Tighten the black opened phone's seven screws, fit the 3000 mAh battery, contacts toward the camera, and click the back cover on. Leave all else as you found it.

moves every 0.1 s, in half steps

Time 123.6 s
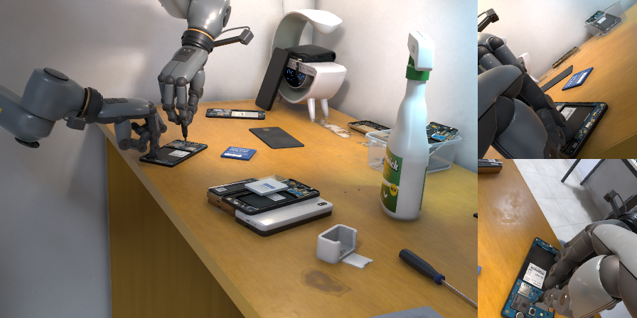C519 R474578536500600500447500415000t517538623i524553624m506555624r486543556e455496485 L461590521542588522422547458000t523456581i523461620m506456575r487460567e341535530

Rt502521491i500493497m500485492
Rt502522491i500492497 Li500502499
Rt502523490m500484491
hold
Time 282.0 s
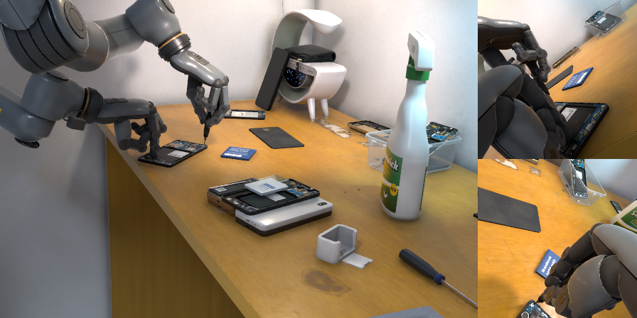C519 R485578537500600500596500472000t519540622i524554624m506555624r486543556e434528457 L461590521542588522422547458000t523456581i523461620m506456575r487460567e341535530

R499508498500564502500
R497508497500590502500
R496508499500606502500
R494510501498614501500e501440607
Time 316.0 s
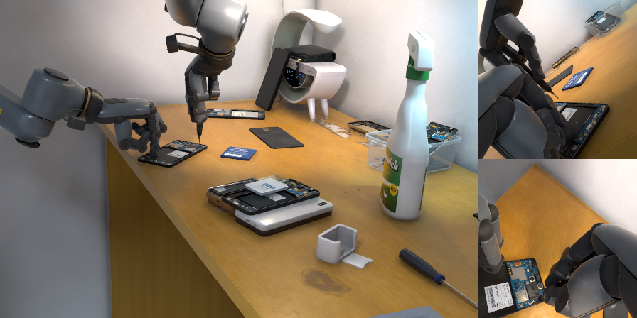C519 R481576532501600499464501593000t520540622i524554624m506555624r486543556e470490432 L461590521542588522422547458000t523456581i523461619m506456575r487460567e341535530

R500496498500420502500
R497496497499408504500
R497498497500396502500
R499498498500388502500
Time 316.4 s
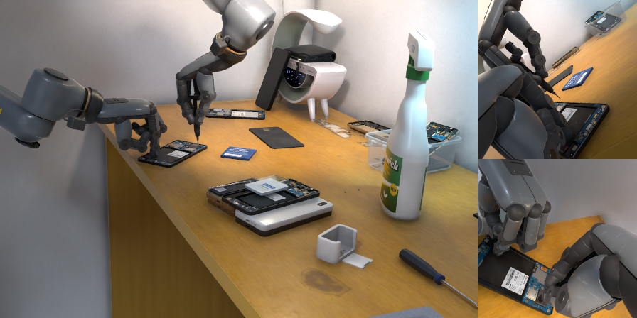C519 R480576530501600500417501556000t520540622i524554624m506555624r486543556e470493445 L461590521542588522422547458000t523456581i523461619m506456575r487460567e341535530

R499500496498386501500
R499500496498386501500
R501500496498386500500e475490603
R503498497498386500500
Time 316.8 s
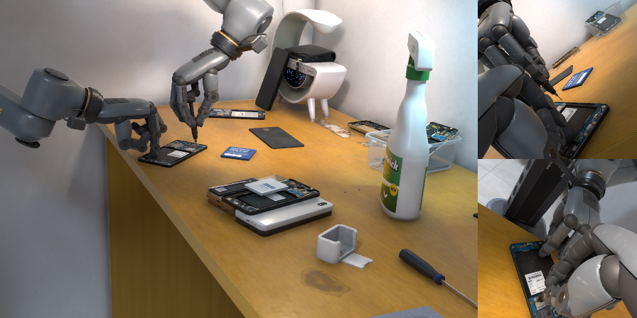C519 R479576528500600501406500465000t520540622i524554624m506555624r486543556e466493467 L461590521542588522422547458000t523456581i523462619m506456575r487460567e341535530

R504498499498394500500
R504498501496434499500t501521490m500486492
R503498503499476498500
L499512504
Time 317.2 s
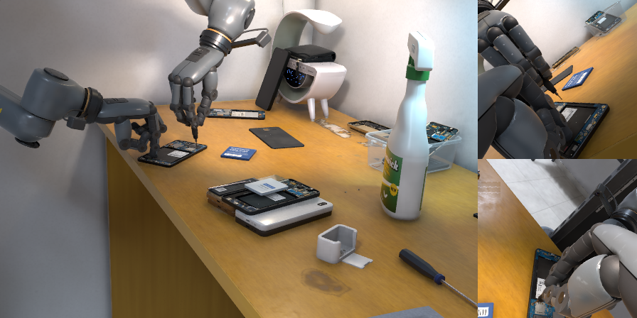C519 R480576528500600501427500431000t520540622i524554624m506555624r486543556e463492476 L461590521542588522422547458000t523456581i523462619m506456575r487460567e341535530

R501500502498500500500t501515494i499492497m500489494
Rt500514495i499493498m500490495 L499514504
hold
Ri499493497
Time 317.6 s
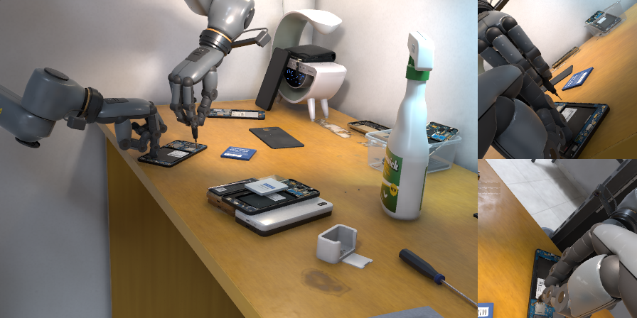C519 R479576528500600499427500431000t520539623i524554624m506555624r486543556e462492476 L461590522542588522422547458000t523456581i523462619m506456575r487460567e341535530

R502500500
hold
hold
hold
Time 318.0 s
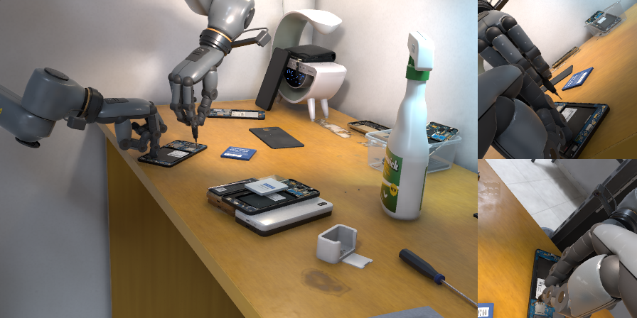C519 R479576528500600500427500431000t520539623i524554624m506555624r486543556e462492476 L461590522542588522422547458000t523456581i523462619m506456575r487460567e341535530

hold
hold
hold
hold
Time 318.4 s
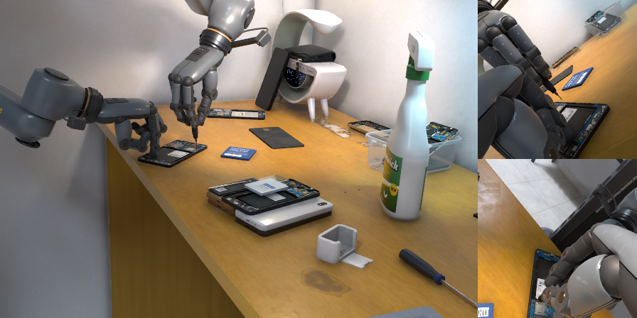C519 R480576528500600500427500431000t520539623i524554624m506555624r486543556e462492476 L461590522542588522422547458000t523456581i523462619m506456575r487460567e341535530

hold
hold
hold
hold
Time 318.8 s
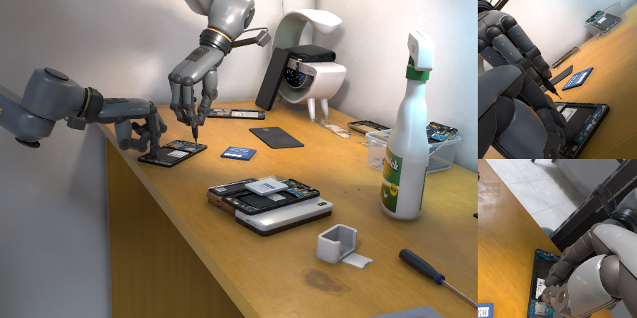C519 R480576528500600500427500431000t520539623i524554624m506555624r486543556e462492476 L461590522542588522422547458000t523456581i523462619m506456575r487460567e341535530

hold
hold
hold
hold
